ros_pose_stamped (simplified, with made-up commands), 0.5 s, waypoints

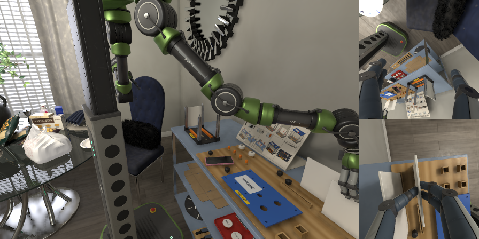R 438 -793 162, -20 -21 -96, -95 29 13, 0, tips 0 -8 144, 12 7 146, -12 6 147. L 241 560 324, 16 -29 -94, 88 48 0, 126, tips 0 75 145, 12 -74 147, -12 -74 147. Base. Camera -252 -845 582, 53 78 -34, 82 -57 -2
right_pose: {position: {x: 0.4382, y: -0.7935, z: 0.1616}, orientation: {x: 0.594, y: -0.791, z: 0.025, w: 0.142}}
right_gripper: {position: 0.0000}
right_thumb: {thumb_x: 0.0000, thumb_y: -0.0080, thumb_z: 0.1444}
right_index: {index_x: 0.0115, index_y: 0.0069, index_z: 0.1457}
right_middle: {middle_x: -0.0115, middle_y: 0.0065, middle_z: 0.1466}
left_pose: {position: {x: 0.2415, y: 0.5601, z: 0.3237}, orientation: {x: 0.501, y: 0.849, z: -0.085, w: 0.145}}
left_gripper: {position: 0.1261}
left_thumb: {thumb_x: 0.0000, thumb_y: 0.0752, thumb_z: 0.1454}
left_index: {index_x: 0.0115, index_y: -0.0741, index_z: 0.1465}
left_middle: {middle_x: -0.0115, middle_y: -0.0741, middle_z: 0.1465}
base: {forward: 0.0000, left: 0.0000, turn_left: 0.000}

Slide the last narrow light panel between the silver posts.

right_pose: {position: {x: 0.4470, y: -0.7185, z: 0.2107}, orientation: {x: 0.648, y: -0.747, z: 0.036, w: 0.141}}
right_thumb: {thumb_x: 0.0000, thumb_y: 0.0156, thumb_z: 0.1307}
right_index: {index_x: 0.0115, index_y: -0.0110, index_z: 0.1367}
right_middle: {middle_x: -0.0115, middle_y: -0.0153, middle_z: 0.1357}
left_pose: {position: {x: 0.2415, y: 0.5599, z: 0.3238}, orientation: {x: 0.501, y: 0.849, z: -0.085, w: 0.145}}
base: {forward: 0.0001, left: 0.0001, turn_left: 0.000}
